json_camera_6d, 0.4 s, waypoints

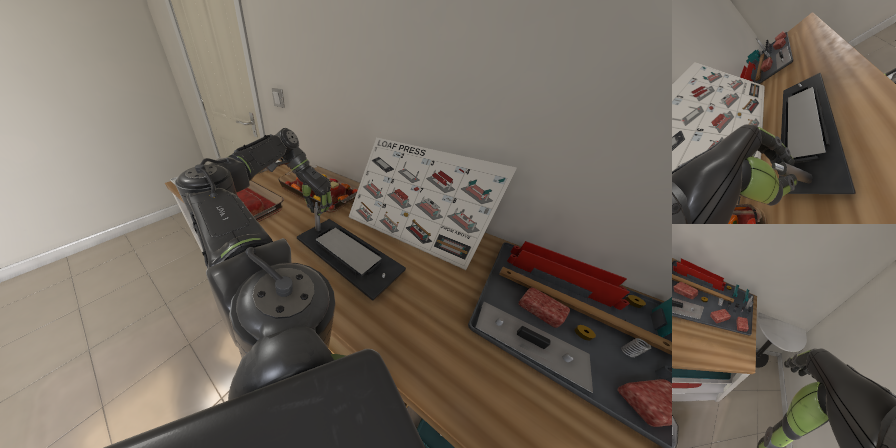R 340 272 -135, 0 80 60, 94 -20 26, 96, tips 15 -12 123, 21 106 124, 4 106 125, -13 107 122, -28 104 102. L -62 -46 726, -2 79 61, -92 -25 30, 9, tips 17 -34 124, 24 -58 125, 5 -57 125, -10 -43 56, -22 -42 51. Base. Head 71 37. Camera 500, 0 -80 -60
{"right": {"position": [0.340, 0.272, -0.135], "rotation": [-0.327, -0.571, 0.753, 0.945, -0.197, 0.262], "gripper": 0.096, "thumb": [0.015, -0.012, 0.123], "index": [0.021, 0.106, 0.124], "middle": [0.004, 0.106, 0.125], "ring": [-0.013, 0.107, 0.122], "little": [-0.028, 0.104, 0.102]}, "left": {"position": [-0.062, -0.046, 0.726], "rotation": [-0.390, 0.560, -0.731, -0.921, -0.253, 0.297], "gripper": 0.009, "thumb": [0.017, -0.034, 0.124], "index": [0.024, -0.058, 0.125], "middle": [0.005, -0.057, 0.125], "ring": [-0.010, -0.043, 0.056], "little": [-0.022, -0.042, 0.051]}, "base": [0.000, 0.000, 0.000], "head": [1.237, 0.649]}

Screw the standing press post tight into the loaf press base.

{"right": {"position": [0.340, 0.272, -0.135], "rotation": [-0.328, -0.569, 0.754, 0.945, -0.197, 0.262], "gripper": 0.096, "thumb": [0.015, -0.012, 0.123], "index": [0.021, 0.106, 0.124], "middle": [0.004, 0.106, 0.125], "ring": [-0.013, 0.107, 0.122], "little": [-0.028, 0.104, 0.102]}, "left": {"position": [-0.062, -0.046, 0.727], "rotation": [-0.397, 0.557, -0.730, -0.918, -0.256, 0.304], "gripper": 0.000, "thumb": [0.013, -0.052, 0.118], "index": [0.023, -0.051, 0.122], "middle": [0.005, -0.050, 0.122], "ring": [-0.011, -0.043, 0.056], "little": [-0.022, -0.042, 0.051]}, "base": [0.000, 0.000, 0.000], "head": [1.236, 0.650]}
